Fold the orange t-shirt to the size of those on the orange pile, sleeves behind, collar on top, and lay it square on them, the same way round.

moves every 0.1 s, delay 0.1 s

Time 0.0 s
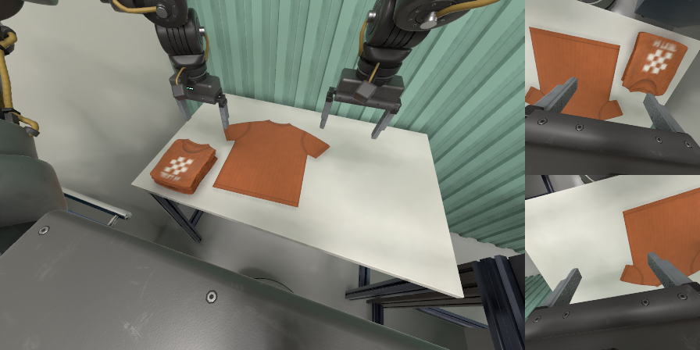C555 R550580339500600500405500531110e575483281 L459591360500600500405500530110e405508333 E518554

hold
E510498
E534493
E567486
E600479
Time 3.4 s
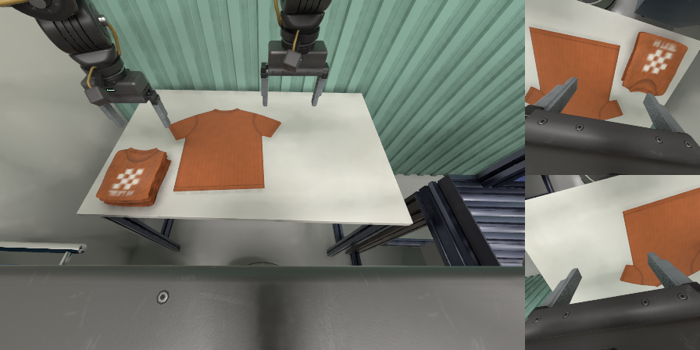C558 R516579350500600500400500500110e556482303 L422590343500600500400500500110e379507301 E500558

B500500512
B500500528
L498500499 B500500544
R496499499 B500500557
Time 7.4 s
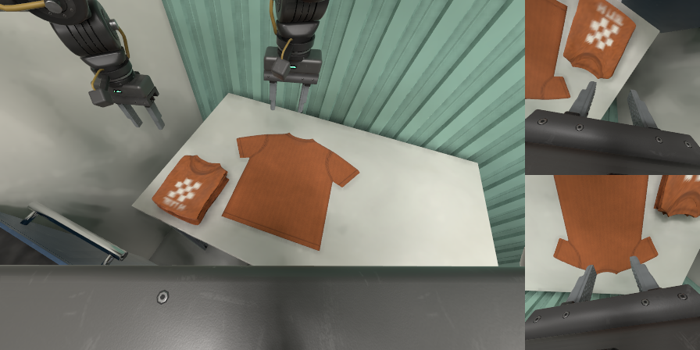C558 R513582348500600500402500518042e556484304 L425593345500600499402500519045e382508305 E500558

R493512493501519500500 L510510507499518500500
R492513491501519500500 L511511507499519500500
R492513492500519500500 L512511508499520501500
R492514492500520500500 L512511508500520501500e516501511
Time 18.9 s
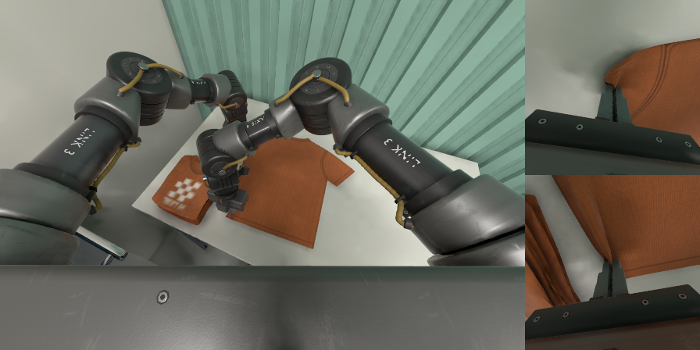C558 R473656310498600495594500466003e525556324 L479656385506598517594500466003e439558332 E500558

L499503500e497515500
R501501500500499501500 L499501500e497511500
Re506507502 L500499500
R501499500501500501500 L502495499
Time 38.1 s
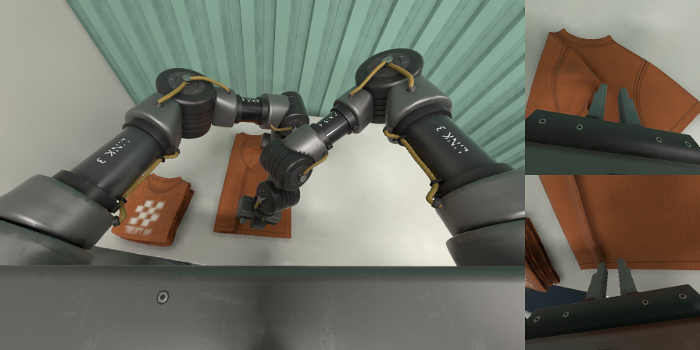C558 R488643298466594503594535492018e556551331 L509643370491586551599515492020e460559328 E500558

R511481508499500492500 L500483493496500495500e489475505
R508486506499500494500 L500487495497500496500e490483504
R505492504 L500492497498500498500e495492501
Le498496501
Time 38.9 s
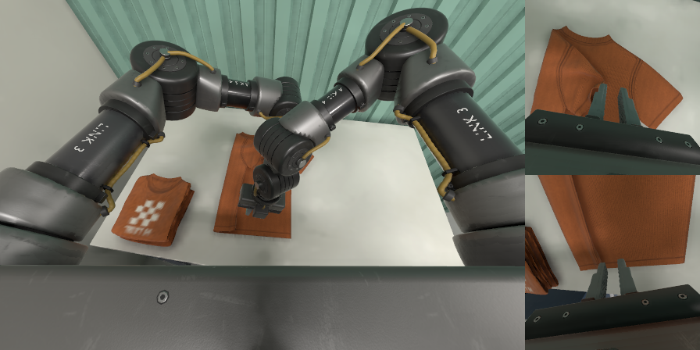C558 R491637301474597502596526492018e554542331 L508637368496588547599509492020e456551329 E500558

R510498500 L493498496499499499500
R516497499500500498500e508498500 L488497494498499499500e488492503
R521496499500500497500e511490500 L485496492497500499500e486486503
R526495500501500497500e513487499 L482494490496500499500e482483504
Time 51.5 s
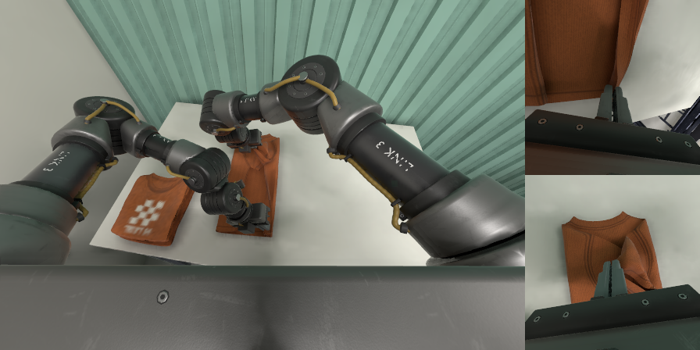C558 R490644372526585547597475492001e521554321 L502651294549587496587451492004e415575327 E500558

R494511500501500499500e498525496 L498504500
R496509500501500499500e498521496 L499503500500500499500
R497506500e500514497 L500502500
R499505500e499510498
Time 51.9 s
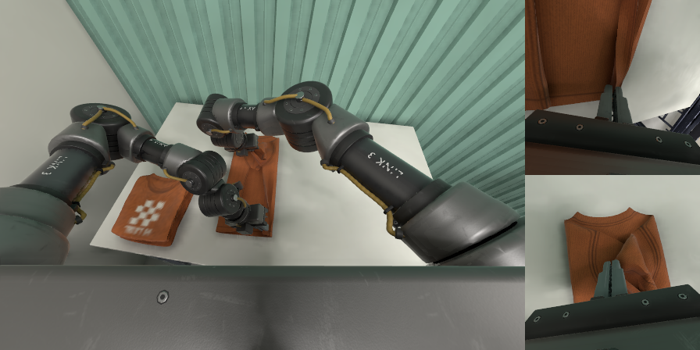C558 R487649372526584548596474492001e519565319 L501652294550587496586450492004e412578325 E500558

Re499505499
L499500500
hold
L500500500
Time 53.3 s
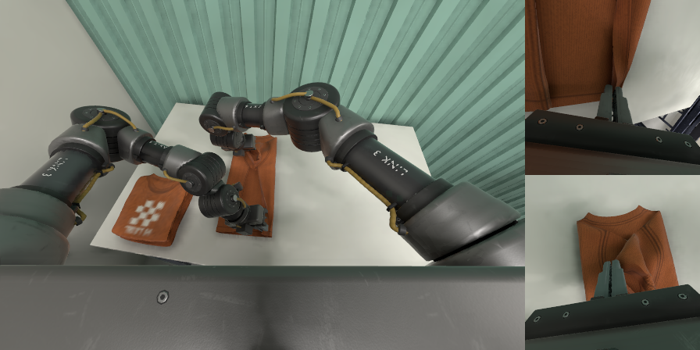C558 R482648373517585550599486491001e524565322 L501653294550587496586450492004e411579325 E500558

R490503501502500505500
R491504501501500505500
R494504501501500504500
R496504500501499503500
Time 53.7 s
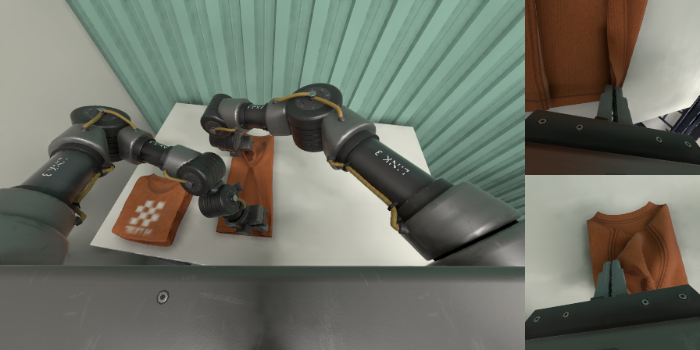C558 R479649373511585552599493491001e525566322 L501653294550587496586450492004e411579325 E500558

hold
hold
hold
hold
hold
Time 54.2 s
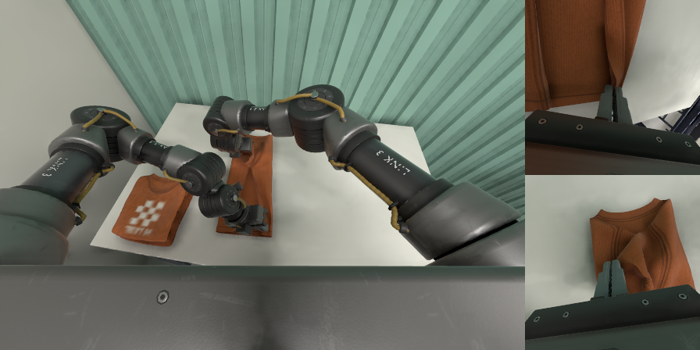C558 R478650373509585552599495491001e525566322 L501653294550587496586450492004e411579325 E500558

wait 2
R502498500
R504495500499501499500
R508492500
R511490499499500499500
R516487499498500499500
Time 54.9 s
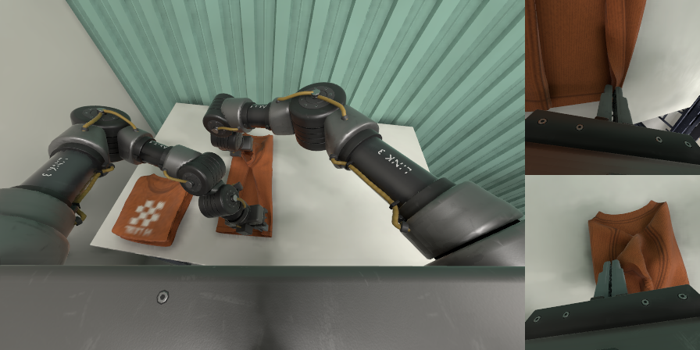C558 R480647373510585552599494491001e528564323 L501653294550587496586450492004e411579325 E500558

R518485499498500498500
R520485498497500498500
R520485497497500498500e515484507
R522484498496501498500e515477507
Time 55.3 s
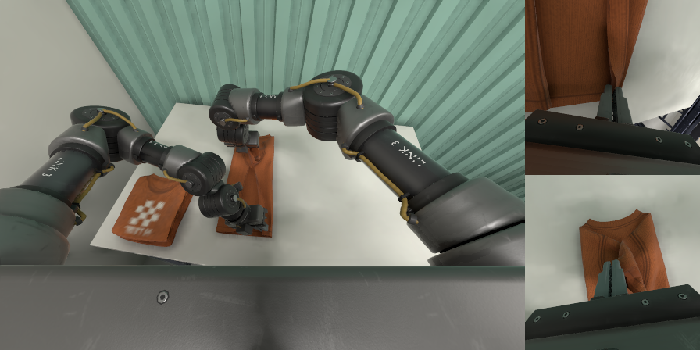C558 R486643372511586550599492491001e532561326 L501653294550587496586450492004e411579325 E500558

R523484498496501498500e514475506
R521487498496501498500e511477504
R517489498497500498500e508479503
R512493499498500498500e504485501
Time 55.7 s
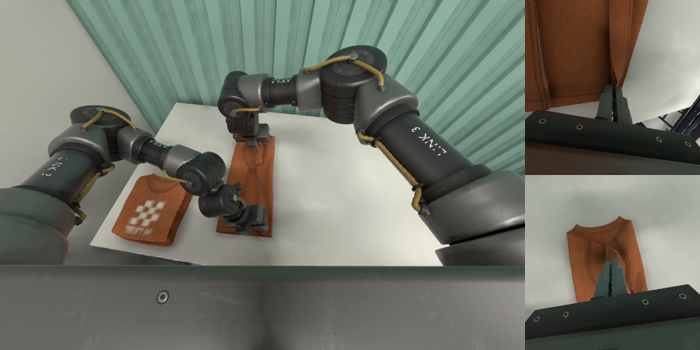C558 R495636372514588545599489491001e539549328 L501653294550587496586450492004e411579325 E500558

R509494499498500499500e504488501
R507496499e502491501
R505497500499500499500e499490499
R500500500500500498500e490493497
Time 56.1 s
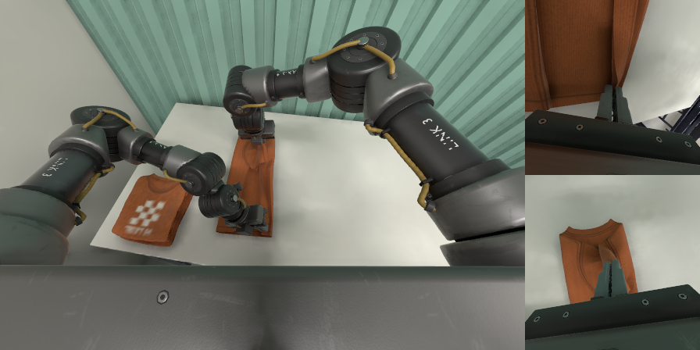C558 R499634371515589543599487491001e540545329 L501653294550587496586450492004e411579325 E500558

R495503500501500497500e483499496
R487509501502500496500e474508493
R482514501503500495500e468515490
R481517501503499495500e467519489
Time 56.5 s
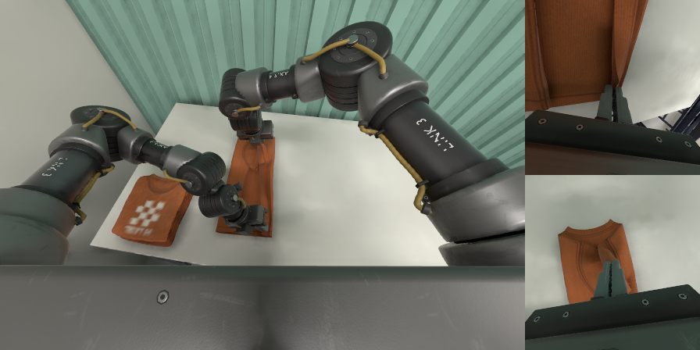C558 R496636372520588544598483491001e531547326 L501653294550587496586450492004e411579325 E500558

R482515502503499496500e472516488 L500499500500500500504
R485518501503499497500
R487517501503499498500e482523491
R490516501502499498500e490529493
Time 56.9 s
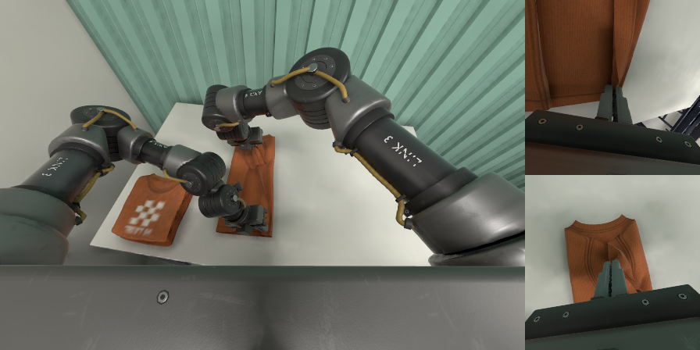C558 R490642372523585547597478491001e523553322 L501653294550587496586450492004e411579325 E500558

R492515500e496531495
R495511500501500499500e497525495
R497509500501500499500e499519496
hold
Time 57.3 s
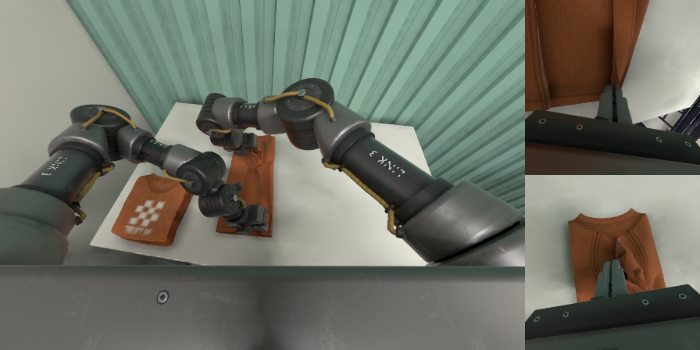C558 R486648372525584549597476491001e520565319 L501653294550587496586450492004e411578325 E500558

hold
hold
hold
R500500500500500500518 L500500500499500500514
L500499500499500501500
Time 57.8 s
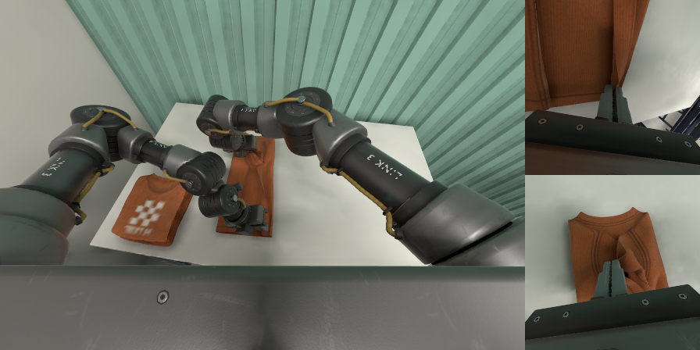C558 R486649372525583549597476491001e520566319 L501653294550587496586450492004e411578325 E500558

L499499500500500503500
L499499500500500505500
R500500499500500501500 L498499500500500506500
R499500499 L497499500501500508500
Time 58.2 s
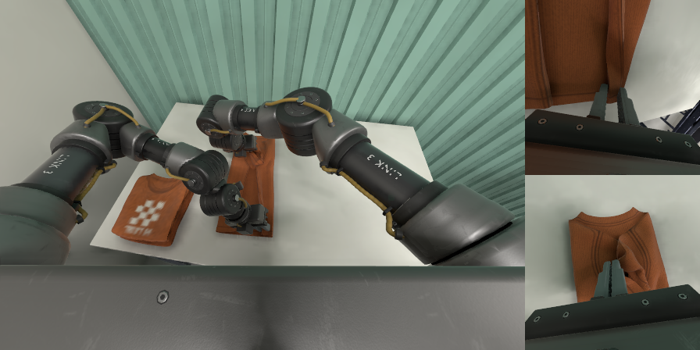C558 R486649373525583549597476491001e520566319 L500652294546589496588454492018e416575327 E500558

R498499500500500501500 L495499500501500510500
R497499500500500502500 L494500500501500511500
R497498500 L491501501501500513500
R496497501499500503500 L489501501501500514500
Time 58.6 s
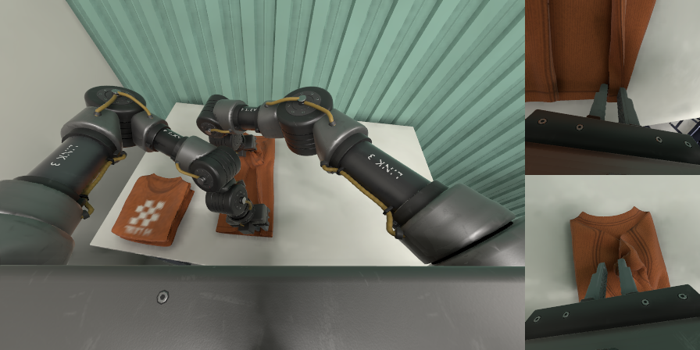C558 R485648372524584549597478491019e520566320 L498652294536593497593464492018e424570330 E500558

R495496500499500503500 L488501502501500514500
R496495500499501503500 L488501501501500513500
R497493499498501503500 L487500501501500511500
R498491499498501504500 L487499501501500509500
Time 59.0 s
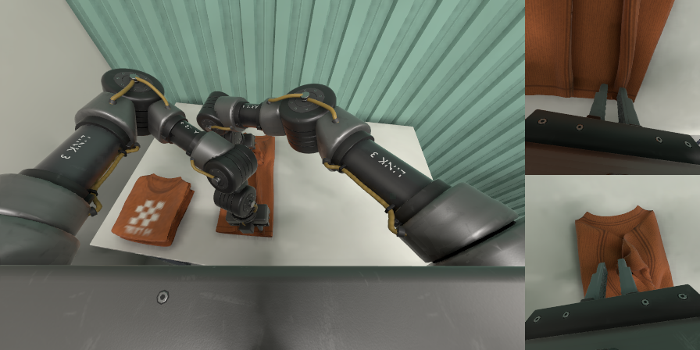C558 R483647372520585548598482491019e521564321 L493653295516599498598484492018e438562331 E500558

R499489498498500504500 L488499501501500507500
R499489497497500504500 L489498501501500506500
R502487497497500504500 L489494501500500505500
R505486497497501504500 L490489500500500503500
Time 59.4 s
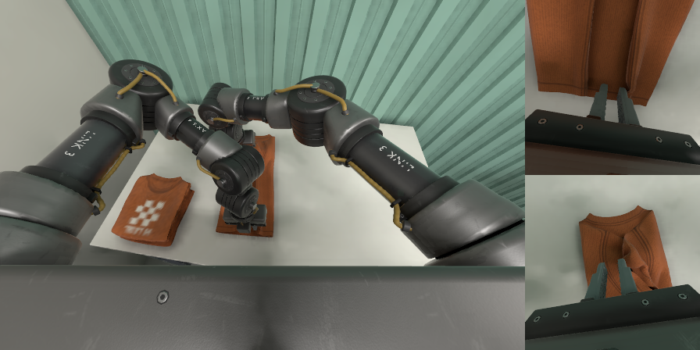C558 R483643372516588545599486491019e525561323 L489652295508600499599492492018e441559331 E500558

R508487497497501504500e520485509 L489485501500500502500
R509489496496500504500e518484508 L488482501500500502500
R509490496496500504500e520484508 L487480502500500502500
R509492495497500504500e519488507 L488478503500500502500
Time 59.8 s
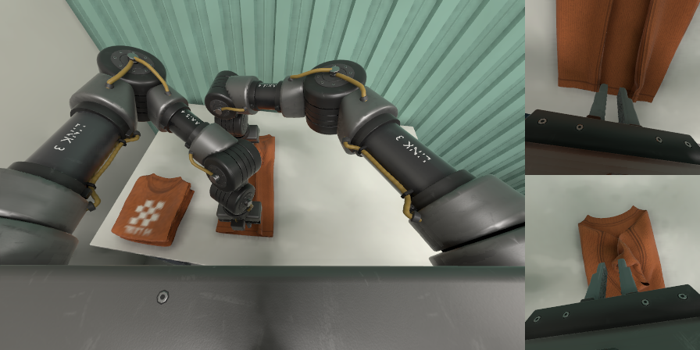C558 R486638370512590542599491491019e532556326 L484647296504600499600496492018e439554332 E500558

R510495496498500503500e518491506 L488479503500500502500
R509494497498500502500 L490479503500500502500
R508498497498500501500e509492503 L491485502
R505498497498500501500e506492502 L494488502
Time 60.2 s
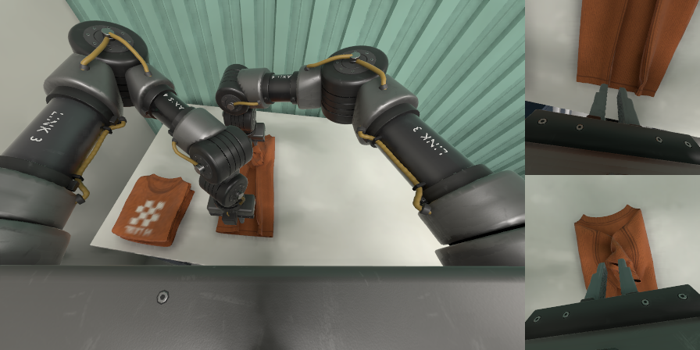C558 R490636369507592538600496491019e539552329 L479638297501600500600499492018e435543332 E500558

R503499499e503494501 L496493501
R501499500
hold
hold
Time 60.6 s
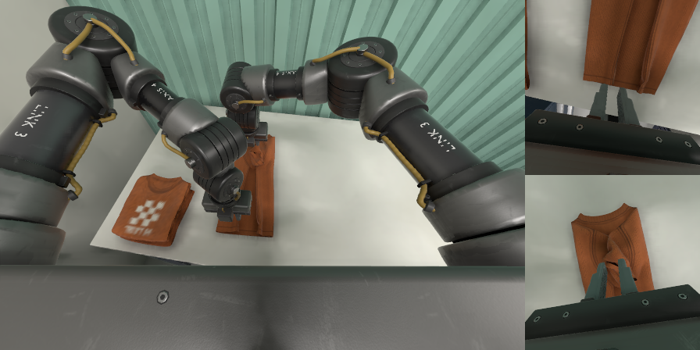C558 R491635368507593537600496491019e540550329 L478635297501600499600499492018e434541332 E500558

R501500499500498501530 L505501499501501500510
R501500498499496502500e509495502 L510502498501501499500
R503500497499492502500 L516503497500501498500
R503501496498489502500 L520504496500500496500
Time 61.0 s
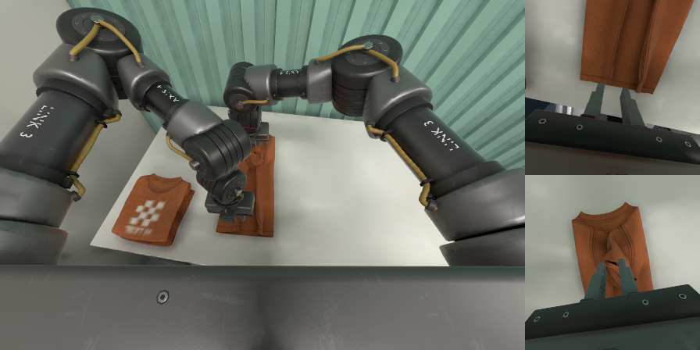C558 R491635368504593537600498495028e542549329 L480636297502600500600498491028e436542332 E500558

R504502495497487502500 L522506495500500494500
R504503495495485501500 L523508494499500493500e508511500
R504503495495483500500 L521510495499500492500e504513500
R504505495495482500500 L518512495499500492500
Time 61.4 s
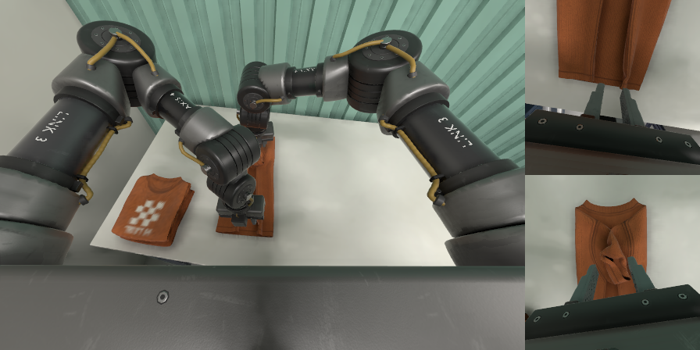C558 R493636366495595531599500517049e551548331 L490639295511599499599489491028e440547332 E500558

R505506495495482499500 L515514496499500493500
R505507497495483499500 L513514497500500493500
R503508497495484498500 L509515497500500494500
R502508498495485498500 L506514497500500495500
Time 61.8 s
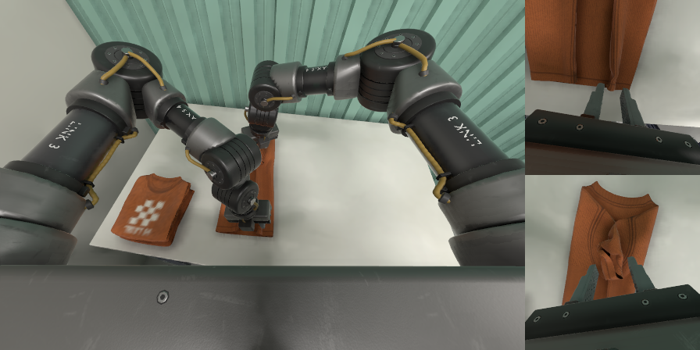C558 R494639364490597523592500540049e555548331 L495644293520598498598480491028e438555332 E500558

R501508498496486498500 L504512498500500496500
R501509499497487498500 L502511499500500497500
R501509499498489498500 L501510499500500498500
R500507499498492499500 L500508499500500498500
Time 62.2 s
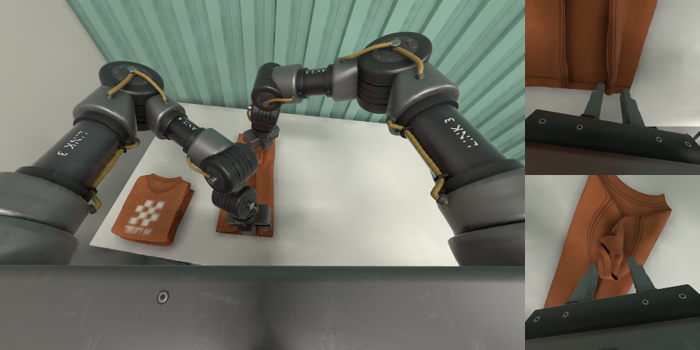C558 R495642364489598517584500555049e554549331 L497648293524597498597476491028e436560332 E500558

R500505499498494499500 L500505499
R500504499499496500500 L500503500
R500502500500498500500
hold
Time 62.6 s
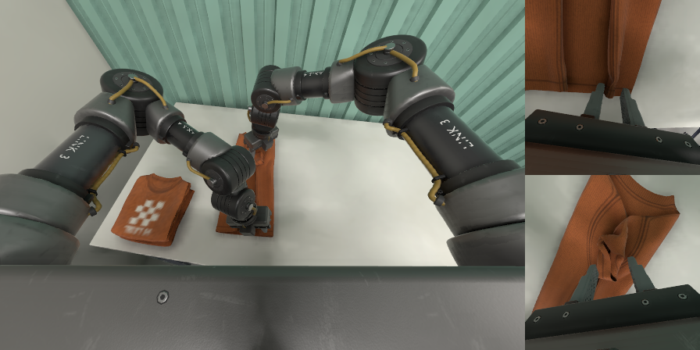C558 R495644363489598514579500561049e554550331 L497651293525597498596475491028e435564331 E500558

hold
L500500499
hold
R500502500 L500501499
R500505500 L500502500
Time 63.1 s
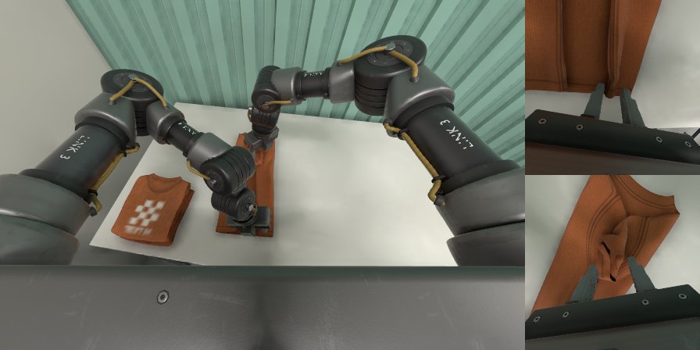C558 R495644364489598514579500561049e553550331 L497651292525597498596475491028e435564331 E500558

R500508500 L499503500
R500509501 L499504499
R500509501 L499504499
R500509500 L499503499
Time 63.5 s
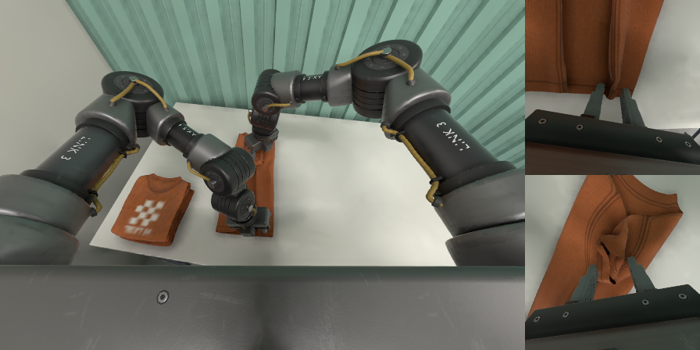C558 R495647364489598514579500561049e553553331 L496652292525597498596475491028e434565331 E500558

R500507500 L499502500
hold
hold
hold
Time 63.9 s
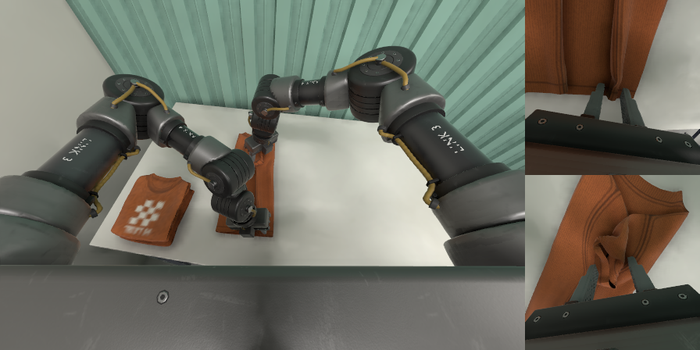C558 R495649364489598514579500561049e552554331 L496653292525597498596475491028e434566331 E500558

R500500500500500500497 L500500499500500500497
hold
hold
R500500499500500500497 L500500500500500500497
hold
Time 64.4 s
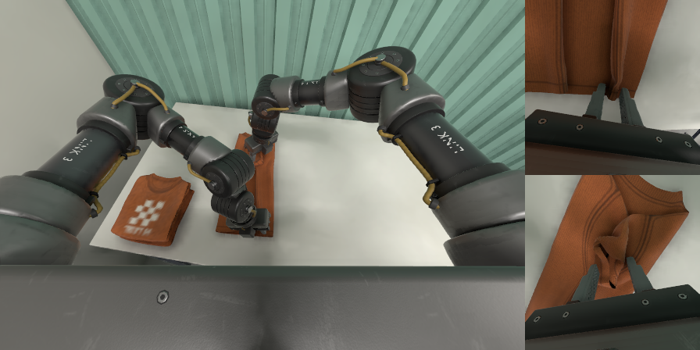C558 R495649364489598514579500561043e552554331 L496653292525597498596475491022e434566331 E500558

R501499500500500500497 L500500500500500500497
hold
R500500500500500500497 L500500500500500500497
hold
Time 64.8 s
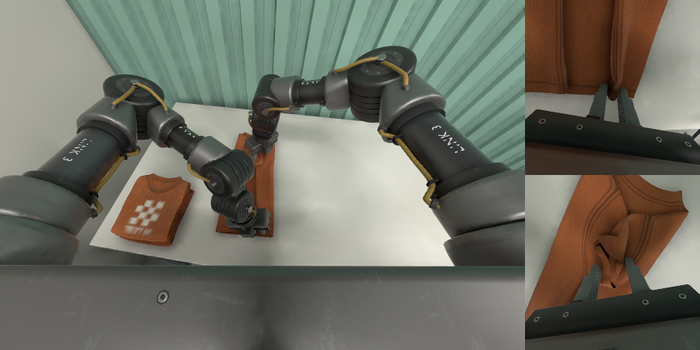C558 R495649364489598514579500561040e553554331 L496653292525597498596475491019e434566331 E500558

R500500500500500500497 L500500500500500500497
hold
R500500500500500500497 L500500500500500500497
hold
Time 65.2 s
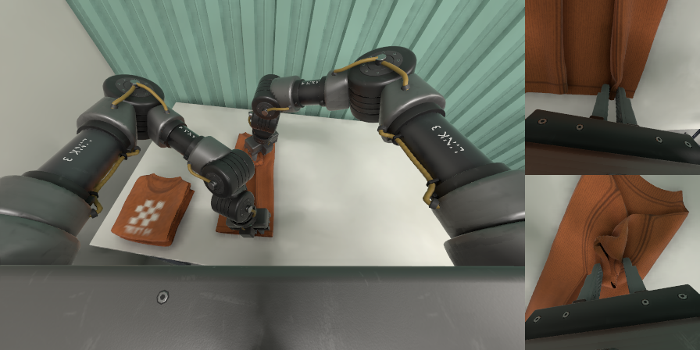C558 R495649364489598514579500561031e552554331 L496653292525597498596475491009e434566331 E500558

R500500499500500500497 L500499500500500500497
hold
R500499500500500500497 L500500500500500500497
hold
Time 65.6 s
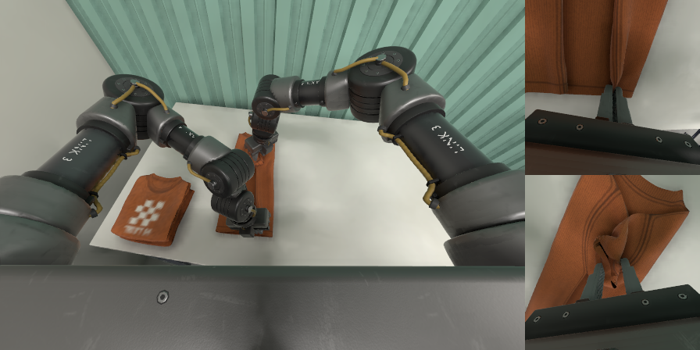C558 R495649364489598514579500561025e553554331 L496653292525597498596475491002e434566331 E500558

R500500500500500500497
L500500500500500500507
R500500500500500500497
hold
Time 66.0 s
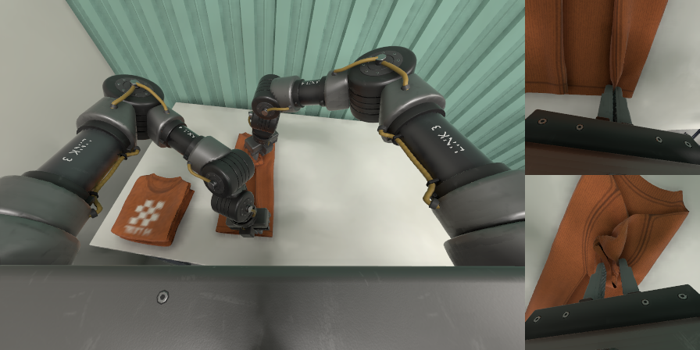C558 R495649364489598514579500561022e552554331 L496653292525597498596475491003e434566331 E500558

R500500500500500500497
hold
R500500500500500500497
hold
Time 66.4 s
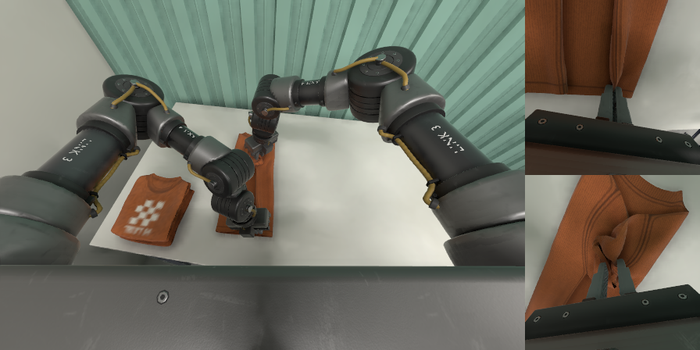C558 R495649364489598514579500561016e552554331 L496653292525597498596475491003e434566331 E500558

R500500500500500500497
hold
R500500499500500500497
hold
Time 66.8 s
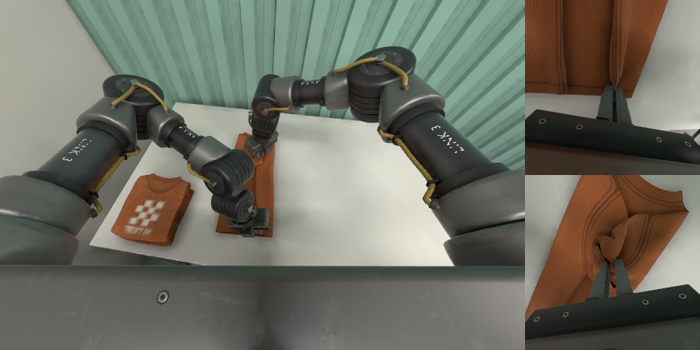C558 R495649364489598514579500561005e552554331 L496653292525597498596475491003e434566331 E500558

R500499500500500500497
hold
hold
hold
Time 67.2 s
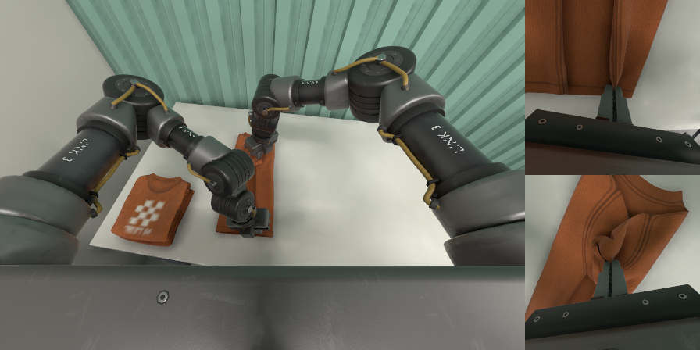C558 R495649364489598514579500561002e552554331 L496653292525597498596475491003e434566331 E500558

hold
R500497500500500500507 L500499500499499500500
R500494499
R501490499500502500500 L500498500
R501487500500503500500 L501497499
R502483500500505500500 L502496499
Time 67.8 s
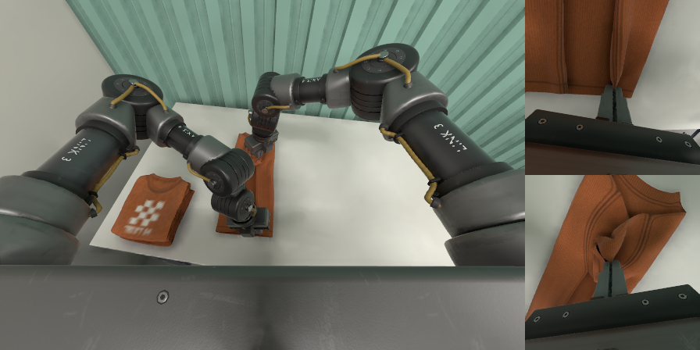C558 R495647364489598514580500560002e553552331 L496652292525597497596475492003e434566331 E500558

R503480499500507500500 L502496500
R504478499500508500500 L502496500500500501500
R505478499499509499500 L503495500500500502500
R509477499499512500500 L505493499500500502500
